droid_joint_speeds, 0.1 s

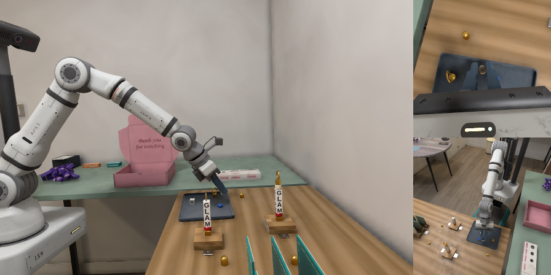R joints -14 31 99 21 18 150, 701 183 55, 49 24 -84, 43 -90 0, 14. Torso joints 361. Camera 802 -620 329, -18 98 -11, 98 17 -6

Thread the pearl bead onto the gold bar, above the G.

[0.30, -0.24, 0.08, -0.10, 0.17, 0.08, 1.00, -0.001]
